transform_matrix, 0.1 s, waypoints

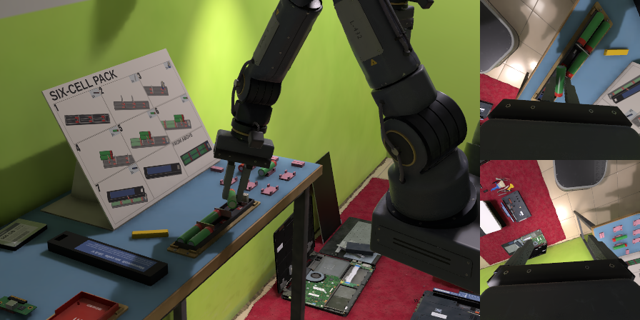R 393 -210 245, 0 0 -100, 0 100 0, 110. L 405 311 58, 11 20 -97, 67 71 23, 17. Base. Camera -486 1208 637, 65 -67 -37, -72 -70 0
right matrix: -1.000 0.000 -0.002 0.393 0.000 1.000 0.001 -0.210 0.002 0.001 -1.000 0.245; gripper: 0.110
left matrix: -0.733 0.670 0.114 0.405 0.677 0.707 0.204 0.311 0.057 0.227 -0.972 0.058; gripper: 0.017
base: 0.000 0.000 0.000

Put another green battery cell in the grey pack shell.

right matrix: -1.000 0.000 -0.001 0.393 0.000 1.000 0.001 -0.210 0.001 0.001 -1.000 0.245
left matrix: -0.466 0.862 0.198 0.399 0.882 0.438 0.173 0.338 0.062 0.256 -0.965 0.058; gripper: 0.000
